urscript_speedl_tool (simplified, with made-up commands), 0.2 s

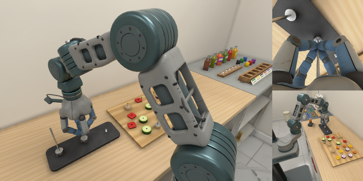R -210 437 427, 0 100 0, 79 0 61, 6, tips 0 -13 154, 12 0 154, 0 11 154, -12 0 153. Base. Camera 516, 0 52 86, 100 1 0

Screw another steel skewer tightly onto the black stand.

speedl(in_tool([-0.001, 0.002, -0.003, -0.01, 0.00, -2.07]), a=5)
rq_move(247)
set_thumb([0.000, 0.000, 0.000])
set_index([0.000, 0.000, 0.000])
set_middle([0.000, 0.000, 0.000])
set_ring([0.000, 0.000, 0.000])
set_base([0.000, 0.000, 0.00])
